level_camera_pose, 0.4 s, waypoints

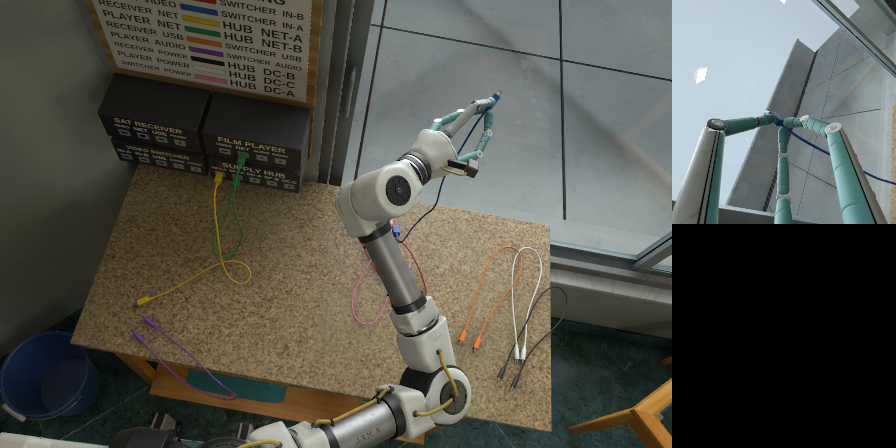R 338 806 633, 69 16 71, -12 99 -12, 12, tips 0 -22 199, 7 2 200, -7 3 200. Base. Camera 1419, 8 89 44, 100 -8 0
R584701408569516571488599488012t500500500i500500500m500500500 B500500500

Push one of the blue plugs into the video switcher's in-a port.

R583685404574501567496600503011i487499496m515498495
